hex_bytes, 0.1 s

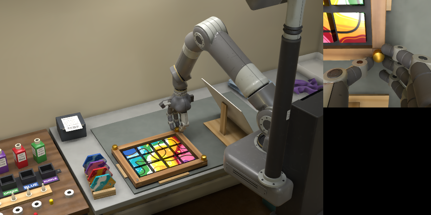R 74 1296 1939, 0 100 0, -39 0 92, 16, tips 0 -19 176, 30 16 178, 0 21 178, -30 16 178. Base. Camera 1363, 0 52 85, 100 1 0

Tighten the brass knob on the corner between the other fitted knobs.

7FC7FD8067FF800837E4D8008008008007E67FF8008008008007E67FF800800800
